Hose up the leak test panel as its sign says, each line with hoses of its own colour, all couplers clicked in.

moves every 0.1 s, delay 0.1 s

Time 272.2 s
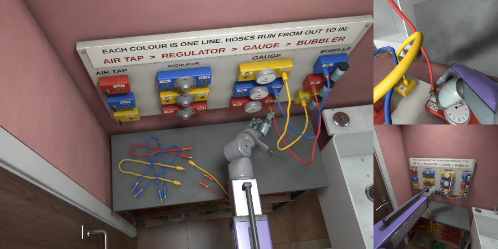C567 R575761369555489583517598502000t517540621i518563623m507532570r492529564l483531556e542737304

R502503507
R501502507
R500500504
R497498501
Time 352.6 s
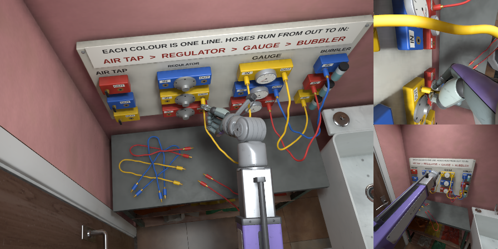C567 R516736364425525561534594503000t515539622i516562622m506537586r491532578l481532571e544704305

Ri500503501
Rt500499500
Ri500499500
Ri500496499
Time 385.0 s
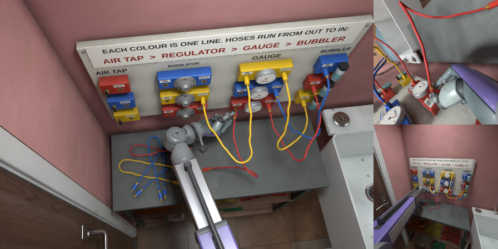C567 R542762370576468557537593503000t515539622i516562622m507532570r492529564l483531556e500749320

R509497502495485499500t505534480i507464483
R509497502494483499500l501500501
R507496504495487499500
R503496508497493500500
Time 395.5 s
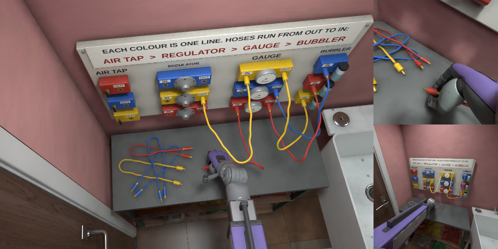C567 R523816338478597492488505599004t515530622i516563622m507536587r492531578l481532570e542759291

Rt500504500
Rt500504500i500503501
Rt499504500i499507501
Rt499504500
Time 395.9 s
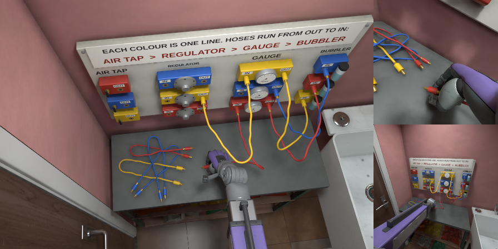C567 R523816338478597492488505599001t515535622i516566623m507536587r492531578l481532570e542759291

Rt500504500
Rt500504500i500501500
Rt500504500
Rt500504500
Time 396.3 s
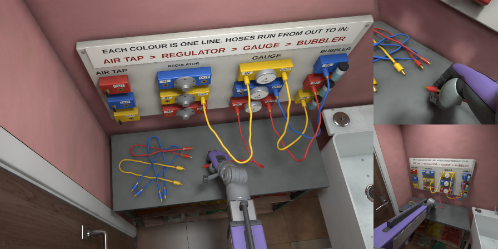C567 R523816338478597492488505599000t515539622i515571623m507537587r492531578l481532570e542759291

Rt500504500
Rt500502499i500496500m500499499l501500500
Rt501505497i501493499m500498496r500500497l501500498
Rt500504499i500496500m500499499r499500500l501500500
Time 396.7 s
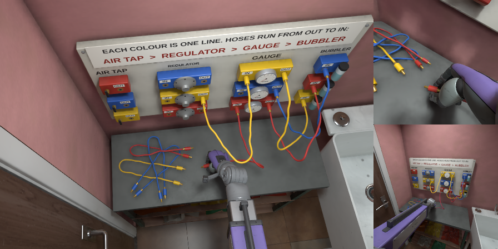C567 R523816338478597492488505599000t515540623i515569623m506537587r492531578l482532570e542759291

Rt500501499i500499500
Rt501511495i501489498m500499499r500500499l501500500
Rt502521489i503478494m500498496r500499496l501499497
Rt504527485i505472491l502499496
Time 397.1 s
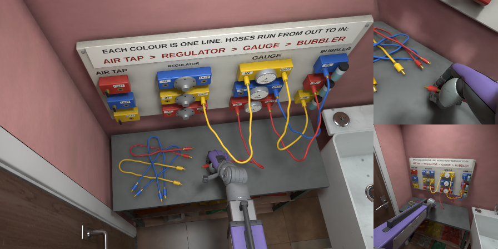C567 R523816338478597492488505599000t516541622i515565623m506536586r491531577l482532569e542759291

Rm500498496r500499496l502499496
Rt503526486m500498496r500499496l502500496
Rm500498496r500499496l501499496
Rm500498496r500499496l501499496
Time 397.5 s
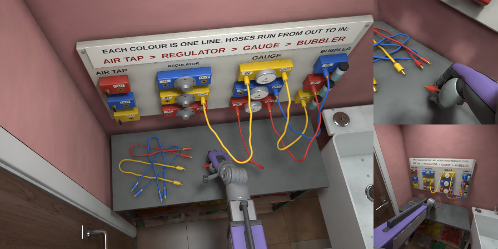C567 R523816338478597492488505599000t516541621i515564622m506535583r492530573l483531564e542759291

Rm500499496r500499496l501500496
Rl500500498
Rt502517491i503480494m500499499r500501500l500501502
Rt500501498i501492499m500500504r500501503l500501505
Rt500489500i500501500m500501506r499503506l499502510
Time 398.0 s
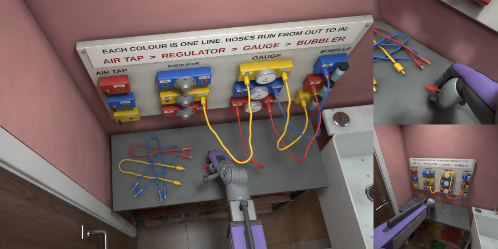C567 R523816338478597492488505599000t516541621i516564622m506535580r492529569l483530560e542759291

Rt500488501i500502500r499502505
Rt499490501i499503500m500502504r500501503
Rt500495501m500501502r500500502
Rt500499500i500501500l500501502
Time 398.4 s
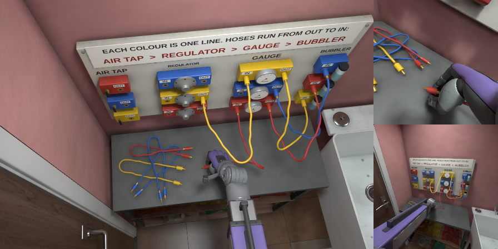C567 R523816338478597492488505599006t515529622i515565623m506536586r491531577l482532569e542759291

Rt500501500
hold
hold
R502498499
R502496500
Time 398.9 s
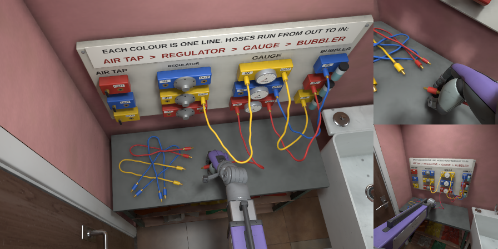C567 R523816338478597492488505599007t515529622i515566623m506536587r491531578l482532570e542759291

hold
hold
hold
Rt500504500i500499500
Rt500505500i500498500
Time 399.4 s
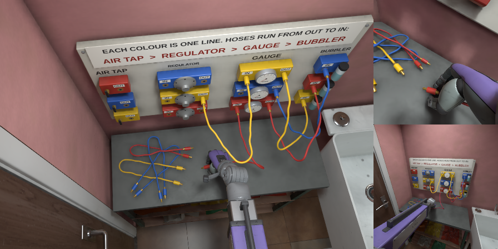C567 R523815338478597492488505599007t515529622i515566623m506536587r491531578l482532570e543758291

Rt500505500
Rt500505500i501497500
Rt500504500i501496499
Rt500504500i501495499
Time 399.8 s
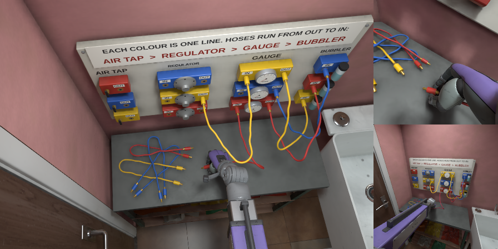C567 R523815338478597492488505599001t515534622i516564622m506536587r491531578l482532570e543758291

Rt500504498
Rt502515494i502487497m500499497r500499497l501499498
Rt503524488i504476492m500498496r500499496l502499496
Rt503526487i504472490m500498496r500499496
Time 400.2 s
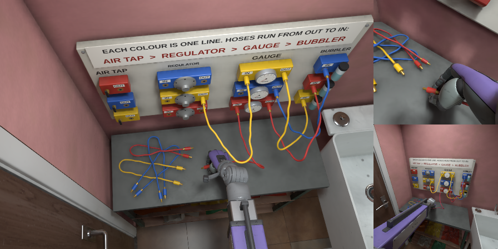C567 R523815338478597492488505599000t515537622i516562622m506536586r491531578l482532570e543758291

Ri505472489m500498496r500499496l502500496
Rt504526487m500498496r500499496l501499496
Rm500499496r500499496l501499496
Rm501499496r500499496l501499496
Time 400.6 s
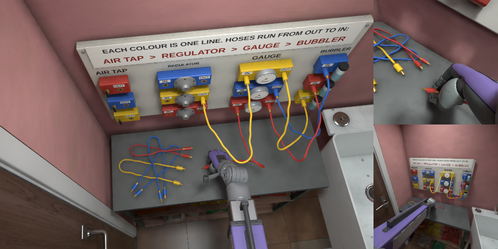C567 R523815338478597492488505599000t515537622i516560622m506534581r491530573l483531564e543758291

Rm501499496r500499496l501500497
Rm500499496r500499496l501500497
R501498499500500501500m500499496r500499496
R501490500499501504500m500499496r500500496l500501498
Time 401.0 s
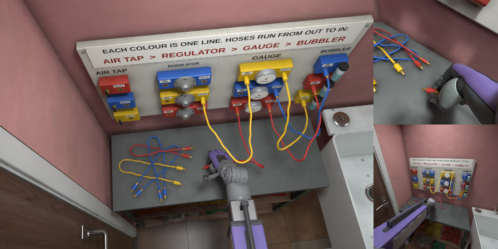C567 R523815338478597492488505599000t515537622i516560622m507532576r492529569l484530559e543758291

R500483501498503508500
R499481502496507510500i505474490m500500497r500500497
R498484502495510512500
R497488503493512512500m500501498r500500497
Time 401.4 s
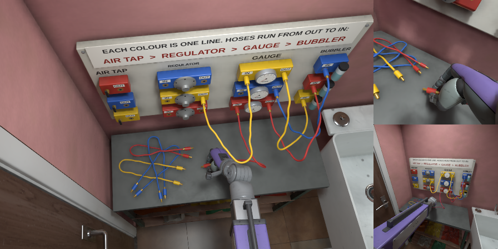C567 R523810339469595491492507599000t515537622i516560622m507532572r492528566l483531557e545755292

R496491504492513513500
R494494504491513512500
R493495504491514512500
R493496504491514512500
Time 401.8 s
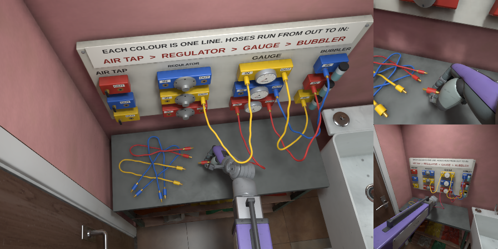C567 R520806340451586488507518598000t515537622i516560622m507533570r492528564l483531556e546753294

R493496504490514513500
R493495503490513512500
R492494503490512512500
R492493504490512512500
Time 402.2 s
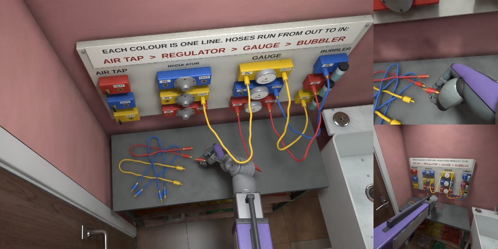C567 R516804342435575488521533592000t515537622i516560622m507533570r492528564l483531556e546753296

R492493504490513513500
R493492504490513512500
R493491503490512513500t504528486i505472488
R494490503490512513500
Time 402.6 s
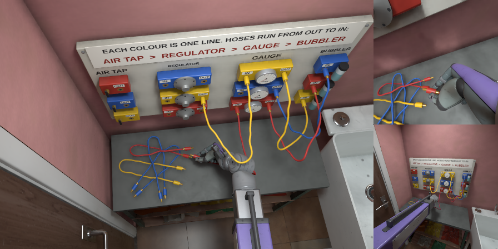C567 R512800344421561492530550581000t515537622i516560622m507533570r492528564l483531556e546753299

R495489503490512513500
R495488503490512512500
R495487504490511512500
R496486504490511513500t504521491i502480493m500500499
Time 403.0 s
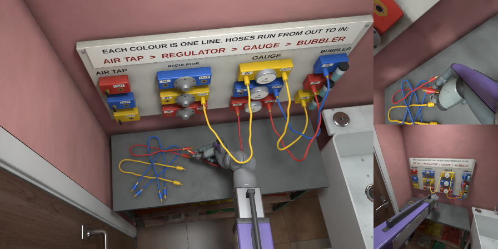C567 R510796346411545499532566568000t513537622i517560622m507533570r492528564l483531556e547752300

R497486504489512514500t503514495i501488496
R498485503489512513500
R499484503490512513500
R500483504490511513500
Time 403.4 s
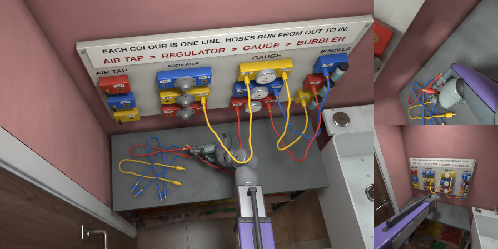C567 R508790348404528509529581552000t513536622i516561622m507533570r492528564l483531556e548750301

R502483504490511513500
R503483504490512513500
R504481504490512513500
R504481505490512513500
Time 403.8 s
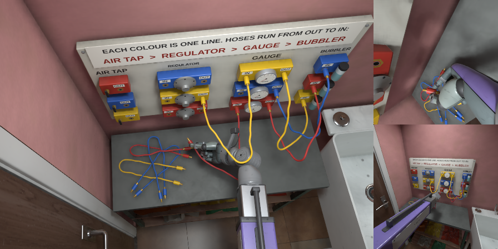C567 R508783350403513522520591535000t513536622i516561622m507533570r492528564l483531556e550748301

R505481505490511513500
R506480505489512513500
R508479506489512513500
R509480507490511513500
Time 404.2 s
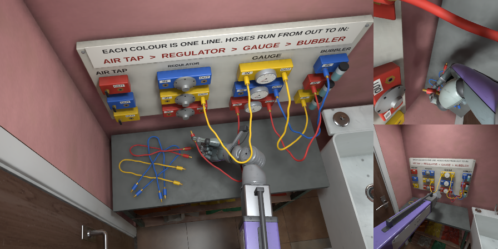C567 R510774353407499537507598519000t513536622i516561622m507533570r492528564l483531556e552744301

R510480509490511513500
R509481510490511512500
R508483511491510510500
R506487513493508508500
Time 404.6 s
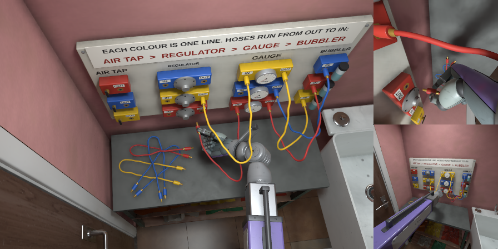C567 R514766357415490552491600505000t513536622i516561622m507533570r492528564l483531556e555741301

R505491514495506506500
R503495509
R501497503
hold
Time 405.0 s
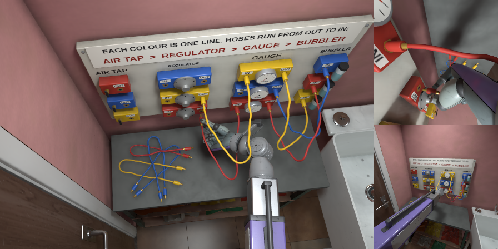C567 R516762362421487560483598498000t513536622i516561622m507533570r492528564l483531556e556738305

hold
hold
R500500503
R500501507
R500501508
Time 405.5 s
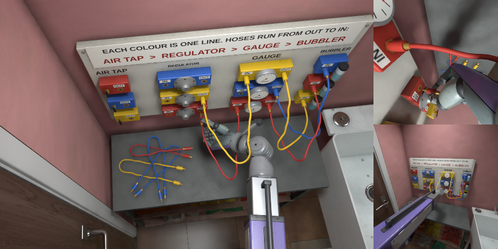C567 R516762363421487560483598498000t513536622i516561622m507533570r492528564l483531556e556738305

R501500505
R503498502
R505497502t504516494i502485496
R504498503t504519493i503482495
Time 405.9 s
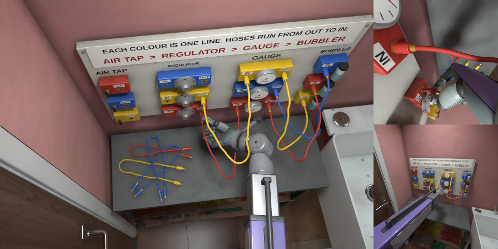C567 R516762365421487560483598498000t513537622i516561622m507533570r492528564l483531556e556739308

R503498503t504521491i503479493
Rt505524489i504476491
Rt506527487i505474490
Rt506530485i505471488
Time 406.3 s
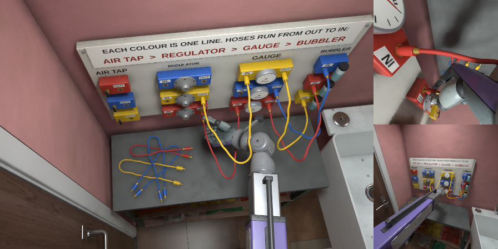C567 R517762366421487560483599498000t513537622i517560622m507533570r492528564l483531556e557738308

R500499501
hold
hold
hold
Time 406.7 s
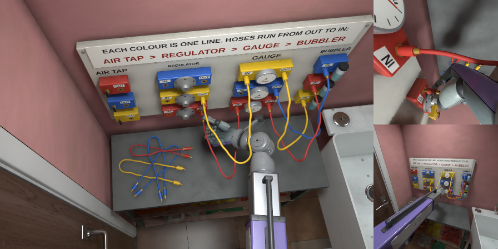C567 R517762366421487560483599498000t512538622i517560622m507533570r492528564l483531556e557739309

hold
R498497503t508535479i506464482
R497496505t508537478i506462481
R497495507
R497494508
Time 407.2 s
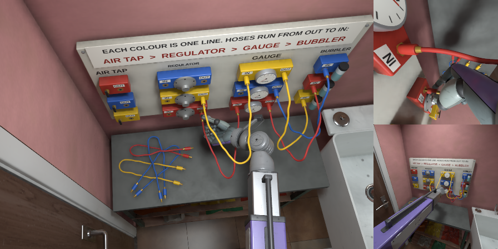C567 R517762367421488560483599498000t512538622i516560622m507533570r492528564l483531556e557738309

R497494509
R498494510
R497493512
R496493512
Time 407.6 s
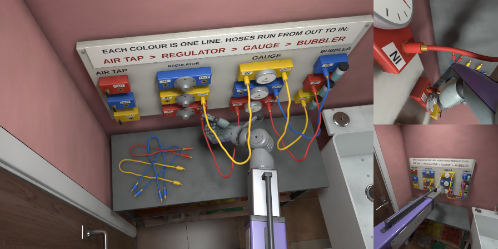C567 R516761368421488560483599497000t511541621i516563622m507533570r492528564l483531556e557737311

R496493512i509458480
R497494511
R497496510
R497499510
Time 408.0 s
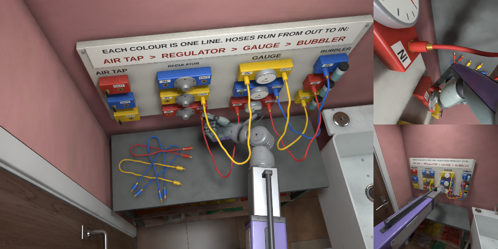C567 R517760370421489560483599497000t511546619i515569623m507533570r492528564l483531556e557736313

hold
hold
R498499504
R499500501
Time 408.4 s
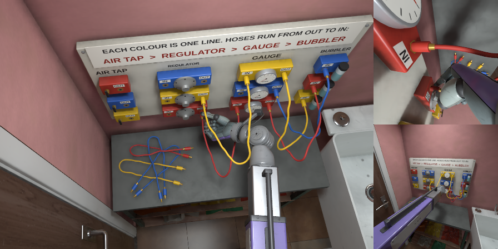C567 R516760370421488560483599497000t511546619i515568623m507533570r492528564l483531556e557736313

R500500499
R500500497
R500500497
hold
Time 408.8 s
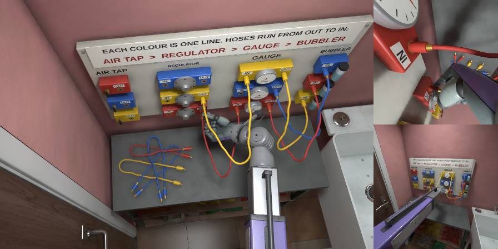C567 R516760369421488560483599498000t513545619i515568623m507533570r492528564l483531556e557737312

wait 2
R501499499t507526484i508459483m500500501r500501500l500500502
Rt504510494i504474492m500501507r500501505l500501504
R500500499t503490501i501494499m499502512r499503507l500501511
R500501499t502483502i500502500m499503513r499502510l499500508
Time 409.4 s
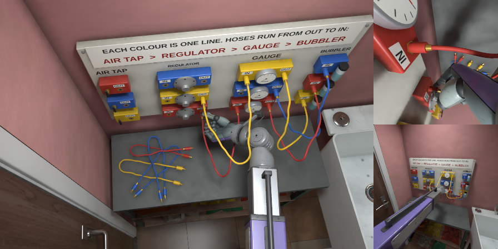C567 R516761369421488560483599498000t513542620i515566623m507533573r492529567l483531559e557737312

R500501499t503483502r499501506l499500507
R501501498t501489502i500503501m500501505r500501503l499501505
R502501496t500497501i500501500m500501503r500501502l500501506
R505501492r500500502l500502506
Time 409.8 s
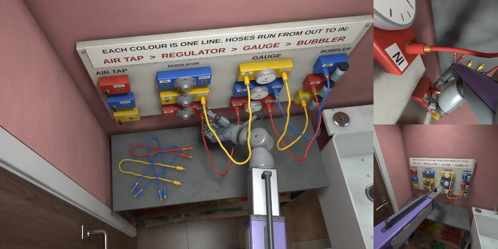C567 R516761369421487560483598498012t516525622i515569623m506536585r491531576l482532567e557738312

R508501486l500502506
R512499481m500500501l500502505
R515492478
R517486477l501501501
